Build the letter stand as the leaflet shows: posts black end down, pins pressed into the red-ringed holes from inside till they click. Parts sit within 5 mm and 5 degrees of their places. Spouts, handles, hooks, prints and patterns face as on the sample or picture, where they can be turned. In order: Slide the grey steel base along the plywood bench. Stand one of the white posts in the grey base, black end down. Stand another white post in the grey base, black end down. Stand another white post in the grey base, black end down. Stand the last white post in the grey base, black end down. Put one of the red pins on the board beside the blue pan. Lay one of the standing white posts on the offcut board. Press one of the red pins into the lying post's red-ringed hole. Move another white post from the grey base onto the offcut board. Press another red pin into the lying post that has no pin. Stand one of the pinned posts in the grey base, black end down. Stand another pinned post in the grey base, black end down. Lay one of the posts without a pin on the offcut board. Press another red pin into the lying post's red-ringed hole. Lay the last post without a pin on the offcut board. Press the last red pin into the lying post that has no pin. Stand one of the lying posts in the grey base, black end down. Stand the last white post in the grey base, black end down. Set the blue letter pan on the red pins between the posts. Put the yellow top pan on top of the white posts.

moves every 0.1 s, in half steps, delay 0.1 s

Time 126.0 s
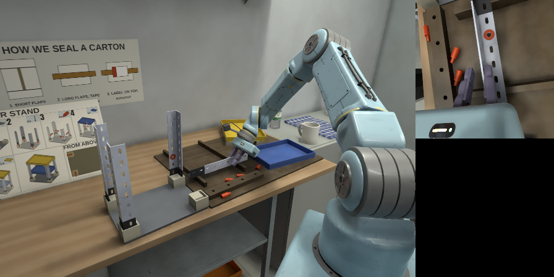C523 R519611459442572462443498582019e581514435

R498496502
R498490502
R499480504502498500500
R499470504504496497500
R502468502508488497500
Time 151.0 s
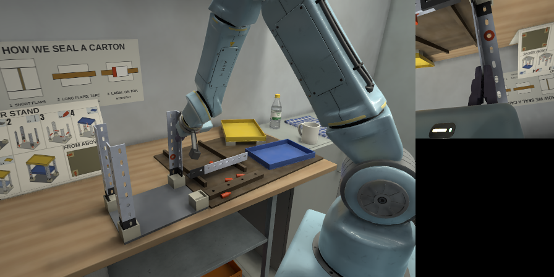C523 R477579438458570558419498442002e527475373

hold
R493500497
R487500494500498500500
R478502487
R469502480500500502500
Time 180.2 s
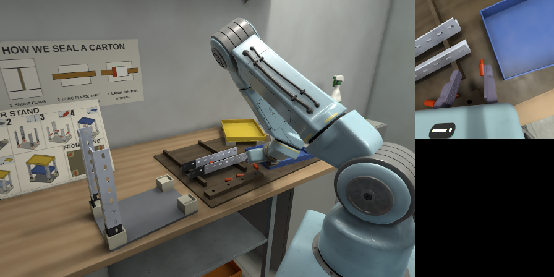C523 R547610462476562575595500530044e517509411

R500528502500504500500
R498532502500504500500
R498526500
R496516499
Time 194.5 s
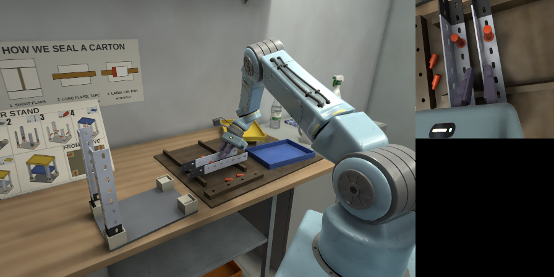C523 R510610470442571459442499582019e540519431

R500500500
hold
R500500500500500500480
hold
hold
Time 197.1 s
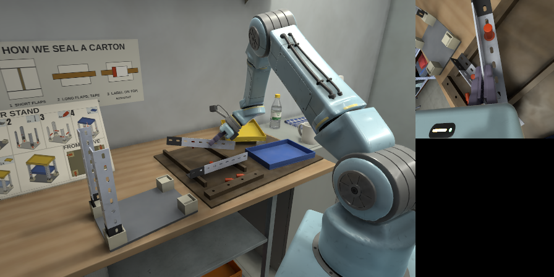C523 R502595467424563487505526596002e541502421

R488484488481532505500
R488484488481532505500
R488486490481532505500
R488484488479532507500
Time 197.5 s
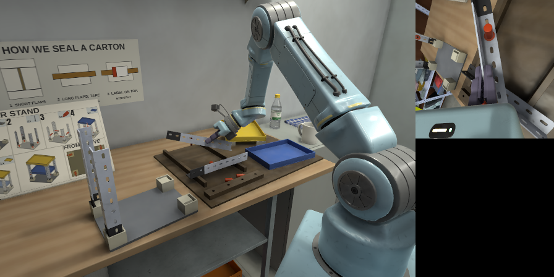C523 R499592464420560498527540588002e542497417

R488484488479530507500
R490484487479530507500
R490486485479530507500
R490484487479530507500
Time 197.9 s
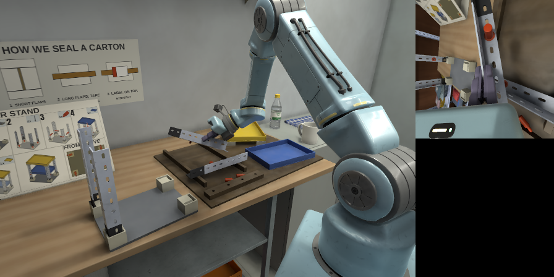C523 R496589461418556508546556569002e543492413

R490484487477530507500
R488484486477528509500
R488486486479528509500
R490484487479530509500
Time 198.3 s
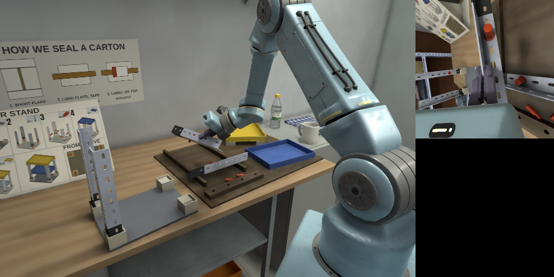C523 R493586458418554517555569546002e544488409

R490484485477528509500
R490486485475528510500
R488484488477528509500
R490484485477528511500
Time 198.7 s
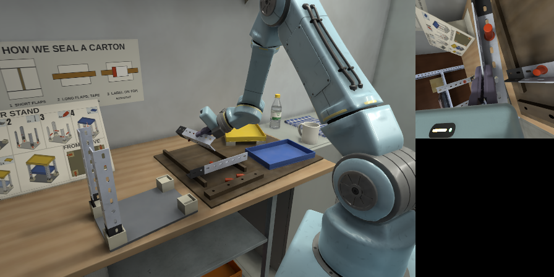C523 R491583455419553526558579520002e544485405

R490484485477526511500
R490486487477526511500
R488486486475528512500
R490484485475526512500
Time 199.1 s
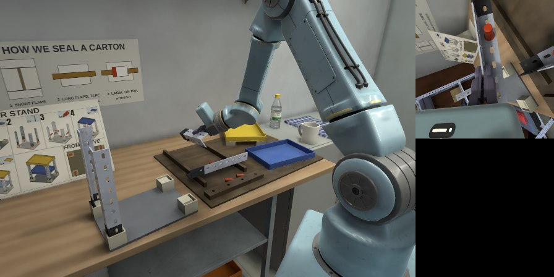C523 R489580453420551532553585496002e545482402

R490484485475526512500
R490486487477528511500
R488486486477526511500
R490486485475526512500
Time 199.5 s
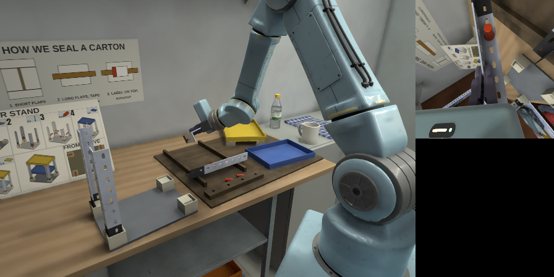C523 R487577450423552539543585470002e545479398

R490484485475526512500
R488484486477526511500
R488486486477526511500
R488486486476528514500
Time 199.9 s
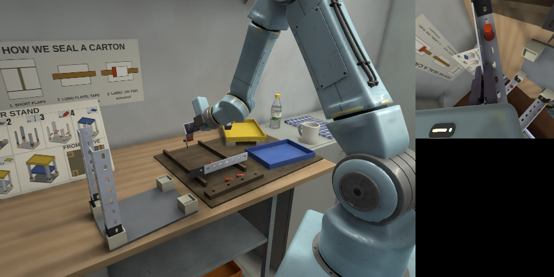C523 R484574447427553544527580447002e546477394

R488486486476528514500
R488486486478526513500
R488486486478526513500
R490488487477526511500
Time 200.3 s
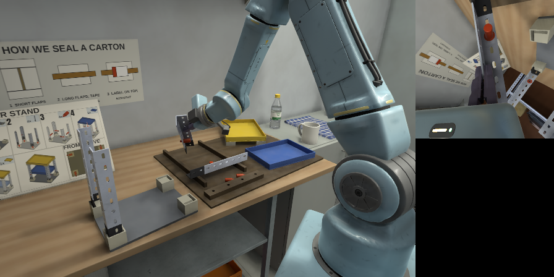C523 R481572444431554548507571430002e545474389

R488488488475528512500
R488486486478528513500
R486486486478528513500
R488488486478528513500
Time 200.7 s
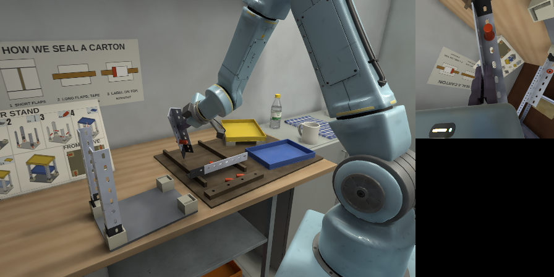C523 R479569441437557552485556419002e545472385

R486488486478528513500
R486488488479528511500
R486488488479528511500
R486488488480528513500
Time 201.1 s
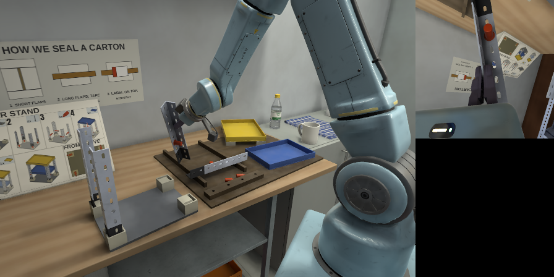C523 R476567438443561555462539416002e543471380

R484488488480528513500
R484488488480530513500
R484490488480530513500
R484492488480530513500
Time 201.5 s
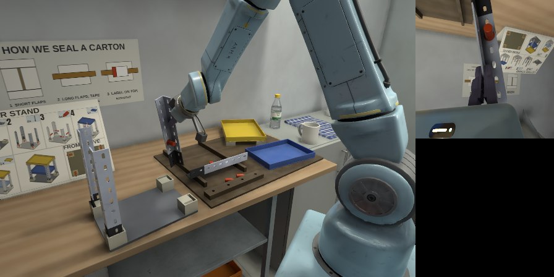C523 R472565435449565556441521422002e540470374

R485494492481530511500
R482498490483528511500
R485506492487522508500
R491512495489518508500
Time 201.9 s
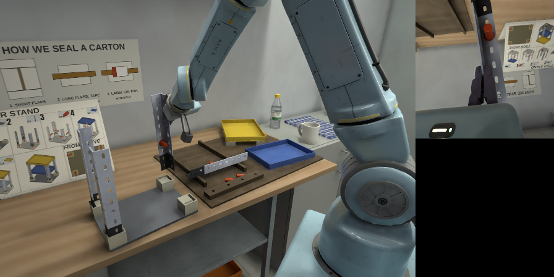C523 R469564433455569557425506435002e535470367

R495514497
R500514498498504502500
R500508500
hold
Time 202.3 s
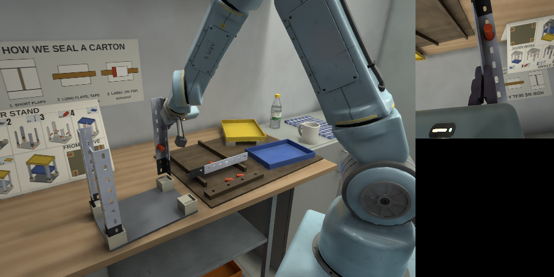C523 R468567433457570557420501440002e531472367

R500498500500500500500
hold
hold
R502502500
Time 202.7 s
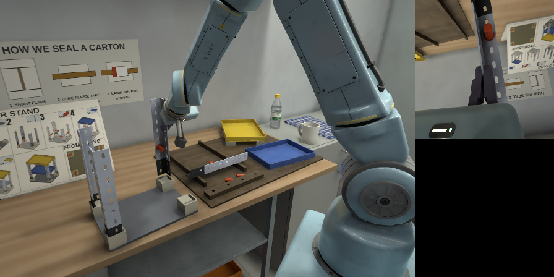C523 R468567433457570557420501440002e531472367

R502508500
R500514502
R500518500
R500520500
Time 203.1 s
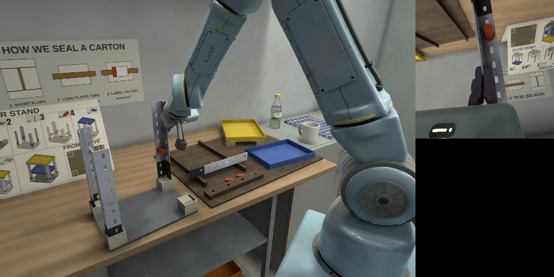C523 R468570433457570557420501440002e530473369

R500518500
R500512500
R500508500
hold
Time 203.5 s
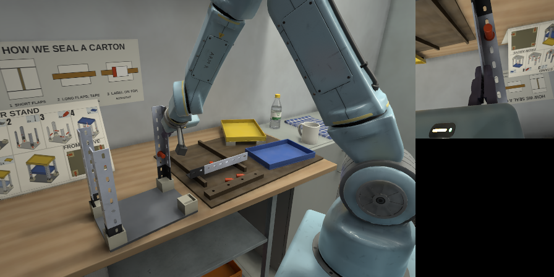C523 R468574433457570557420501440002e529474372

hold
R500498500500500500500
hold
hold
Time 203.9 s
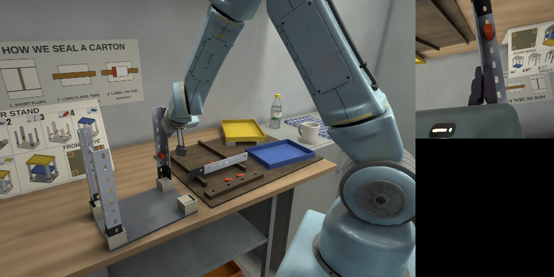C523 R468574433457570557420501440002e529474372

R500506500
R500514500
R500524500
R500530500
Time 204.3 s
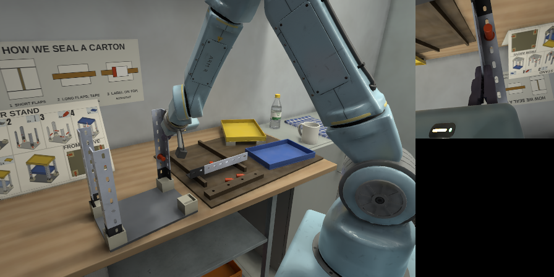C523 R468576433457570557420501439002e528475373

R500528500498498500500
R500520500
R500522500498500498500
R498520500
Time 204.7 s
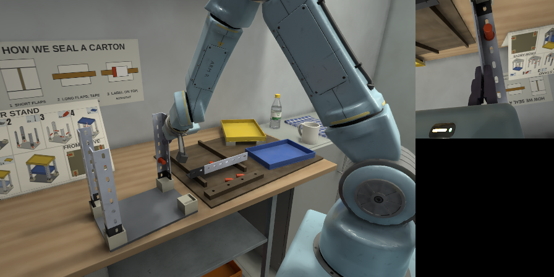C523 R468579433456569557421500439002e527477377

R500512500
R500504500
hold
hold
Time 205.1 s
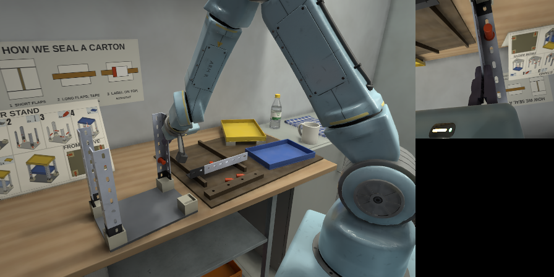C523 R468579433457570557421501439002e527477376

R502502498500500500500
hold
R500502500
R498502500
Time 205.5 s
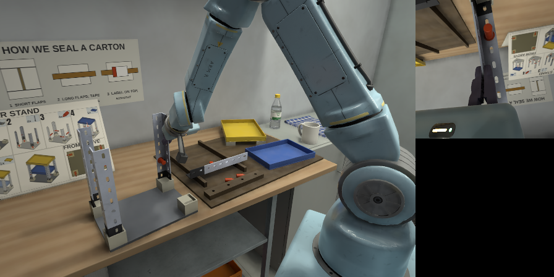C523 R468579433457569557421501439002e527477376

R493502495
R485502492500502500500
R478502487498502500500
R471504484496502503500
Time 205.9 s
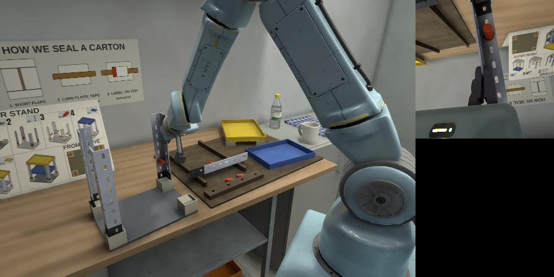C523 R467579433458570559420502440002e526477374

R471504484496504503500
R471504484
R473504484498504502500
R476504485
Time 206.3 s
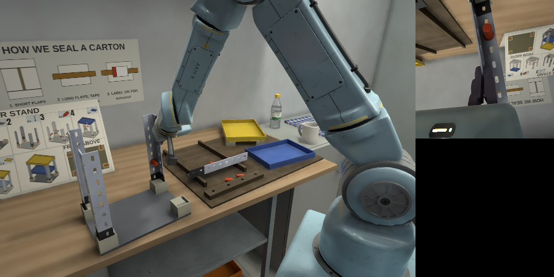C523 R461579429459570559419502441002e521478369

hold
R496504499498500500500
hold
R500504500
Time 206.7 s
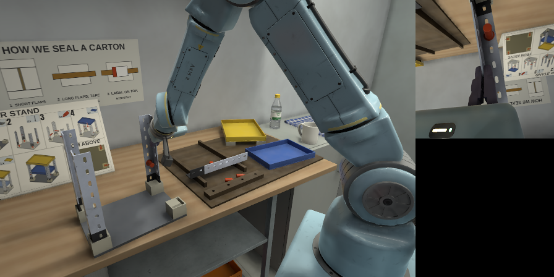C523 R460579429459570558419501441002e520479368

hold
hold
R500500500500500500500
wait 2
R498500500
R500498500
hold
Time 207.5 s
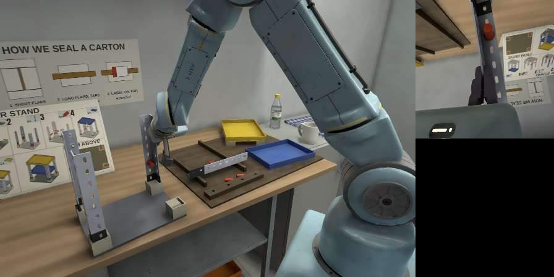C523 R460579429459570558419501441002e520479368

hold
hold
R500500500500500500512
hold
hold
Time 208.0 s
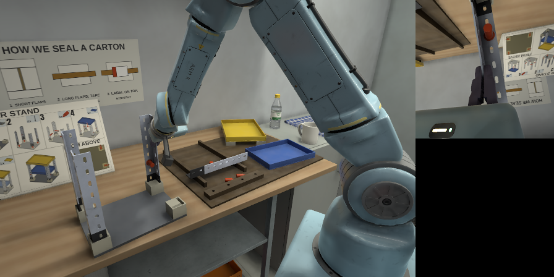C523 R460579429459570558419501441003e520479369

hold
hold
hold
hold
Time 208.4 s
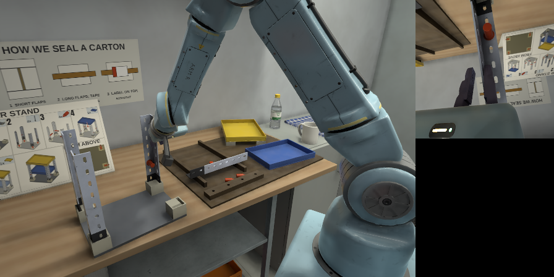C523 R460579429459570558419501441018e520479368

hold
hold
hold
hold
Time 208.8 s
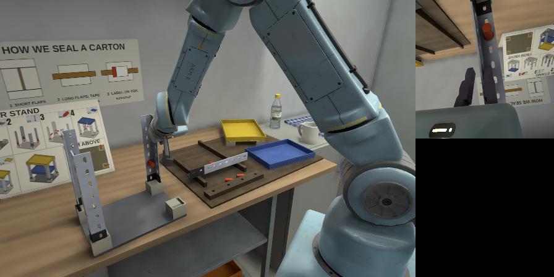C523 R460579429459570558419501441018e520479368

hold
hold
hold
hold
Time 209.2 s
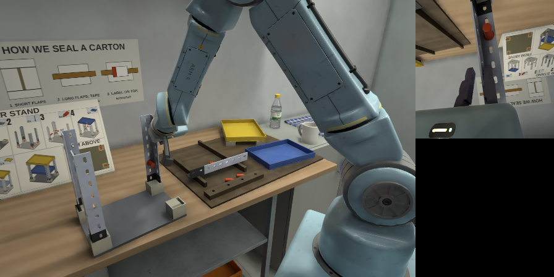C523 R460579429459570558419501441018e520479368

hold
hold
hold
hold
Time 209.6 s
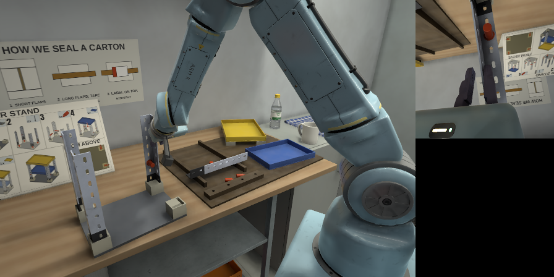C523 R460579429459570558419501441018e520479368

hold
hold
R497502496
R497502494
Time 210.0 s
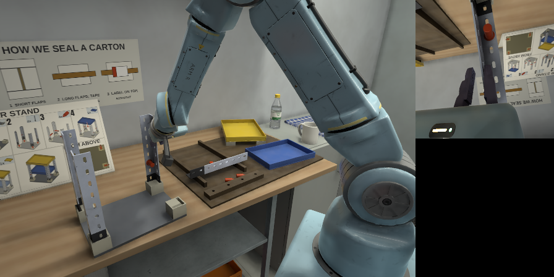C523 R460579429459570558419501441018e520479368

R504496485498500500500
R512488474
R520482471494504503500
R522486472489506506500
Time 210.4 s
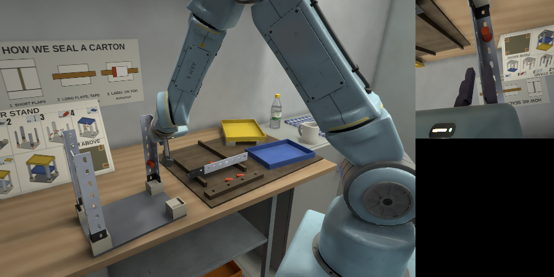C523 R460578426458570558419501441018e521477366

R522496487481508509500
R522506501475510510500
R522512515469512511500
R525514521467514511500
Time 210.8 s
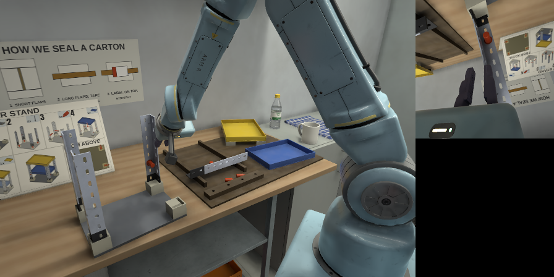C523 R465577422458575551416489447018e528474368

R530514526467516511500
R534514527467516511500
R539512533467514511500
R539512535467514509500
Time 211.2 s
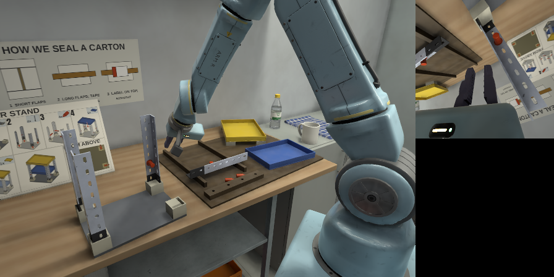C523 R472580427456582536412470462018e536474380

R542512536467516507500
R544512536467516507500
R546512536466516505500
R548512537466516505500
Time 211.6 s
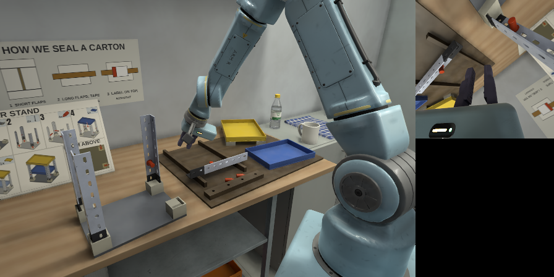C523 R482583436454587518411456485018e546476394

R543512534468516505500
R546512536468518503500
R543512534468518503500
R543512532468518503500
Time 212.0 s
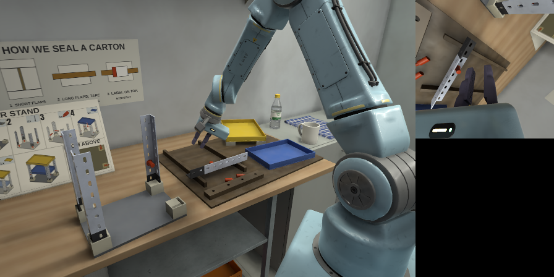C523 R491585443453588504412453505018e549479399

R545512532468518501500
R541514530468520501500
R536514527468520501500
R536514525468520501500
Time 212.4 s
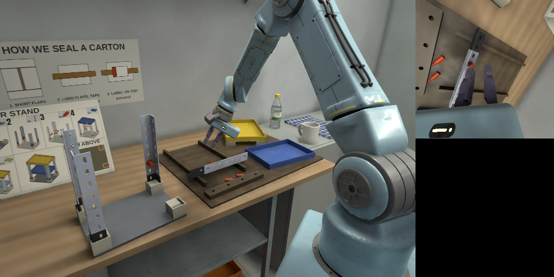C523 R501588450452587490415456529018e551483407

R536516523469520498500
R533518519469520498500
R529516518469520498500
R527516518469522498500
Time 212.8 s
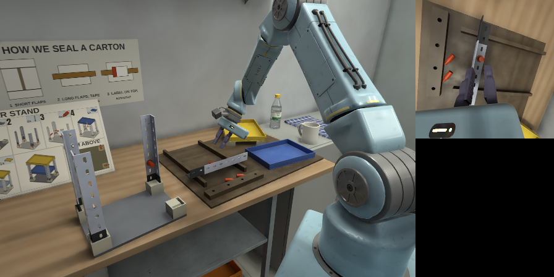C523 R508591455450583477421466551018e553489414

R526520514471522498500
R524520513471522498500
R522520511471522498500
R520522509471522498500
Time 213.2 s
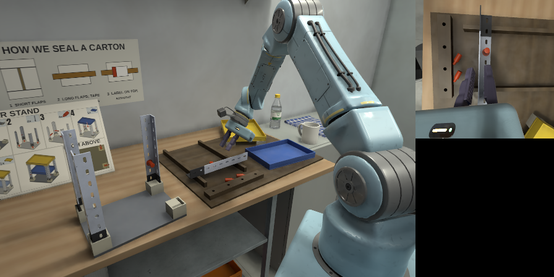C523 R515596458446577466432483571018e555498423

R517524508475520498500
R511524504481516497500
R505522503488510498500
R504516501
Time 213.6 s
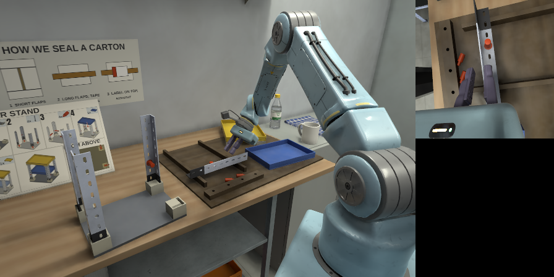C523 R518600460442572462442496581018e556502426

R502510500498502500500
hold
R500500500
hold
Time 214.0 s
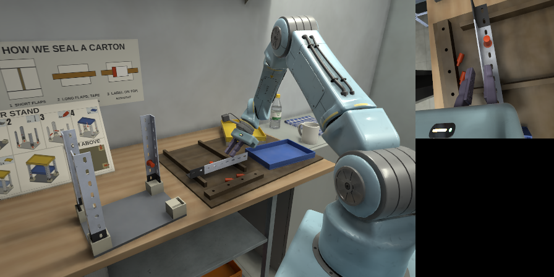C523 R518603460442571461444499583018e556504428

R500502500500500500503
R500510500500500500503
R500518500500500500503
R502528498
R503534495
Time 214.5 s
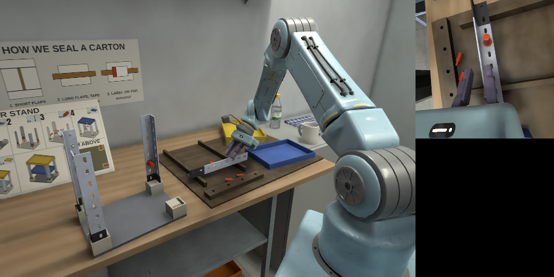C523 R518604460442571461444499583021e556505429

R505528495
R503516495
R502508498
R500502500
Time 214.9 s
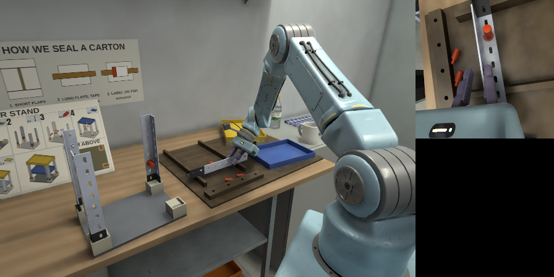C523 R519610459442571461444499583021e556509431

hold
hold
R500500500502500500479
hold
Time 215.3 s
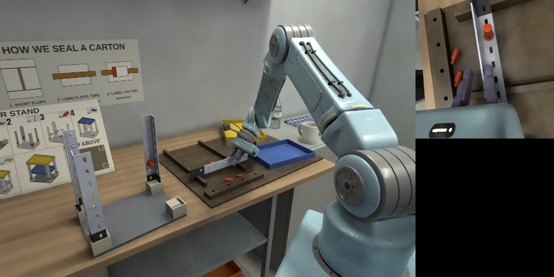C523 R519611459442571461444499583019e556509431

R500500500500500500500
R500500500
hold
hold
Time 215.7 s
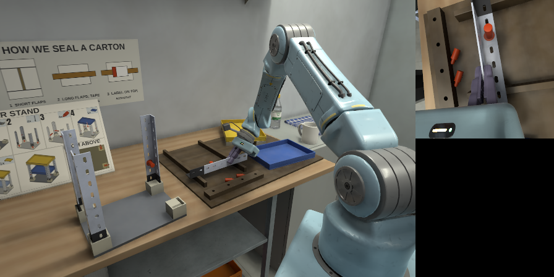C523 R519610459442572461444499583002e556509431

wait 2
R500490500
R500478498
R497456494500498498500
R494436489501494494500
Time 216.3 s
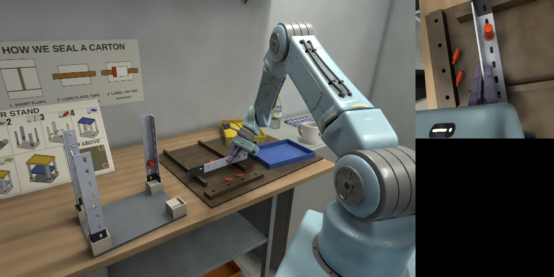C523 R519608459442572462444499583002e556507430

R489422477504490487500
R483416464505488481500
R477416455506486475500
R477420451510484470500
